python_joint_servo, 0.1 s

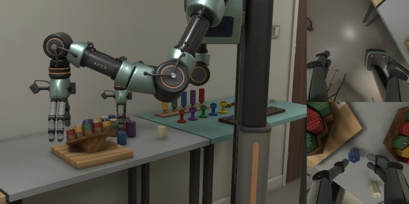R joints -5 -2 104 -2 -98 86, 392 -229 93, 1 0 -100, 6 -100 1, 44, tips 0 -31 146, 12 30 147, -12 30 147. L joints 20 31 93 32 -113 92, 496 412 248, 0 0 -100, 0 -100 0, 126, tips 0 75 145, 12 -74 147, -12 -74 147. Torso joints 882. Base. Camera 206 1664 608, 3 -98 -22, -100 -3 1
right.servo_j([-0.085, -0.030, 1.810, -0.034, -1.717, 1.498])
right.gripper.move(0.044)
right.move_thumb(0.000, -0.031, 0.146)
right.move_index(0.012, 0.030, 0.147)
right.move_middle(-0.012, 0.030, 0.147)
left.servo_j([0.357, 0.543, 1.622, 0.554, -1.972, 1.599])
left.gripper.move(0.126)
left.move_thumb(0.000, 0.075, 0.145)
left.move_index(0.012, -0.074, 0.147)
left.move_middle(-0.012, -0.074, 0.147)
torso.move(0.882)
base.move(0.000, 0.000, 0.000)

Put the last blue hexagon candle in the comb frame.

right.servo_j([-0.097, -0.074, 1.799, -0.078, -1.695, 1.495])
right.move_index(0.012, 0.030, 0.146)
left.servo_j([0.357, 0.542, 1.622, 0.554, -1.972, 1.599])
